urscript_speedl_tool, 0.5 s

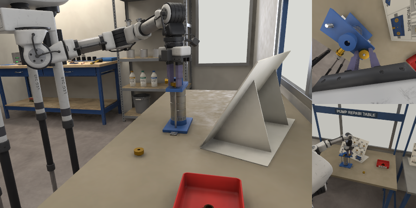R 59 142 790, 0 100 0, 64 0 -77, 28. Base. Camera 322, -1 26 96, 100 5 0

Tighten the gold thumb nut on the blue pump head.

speedl(in_tool([0.001, -0.001, 0.000, 0.00, 0.00, 2.10]), a=5)
rq_move(211)
set_base([0.000, 0.000, 0.000])
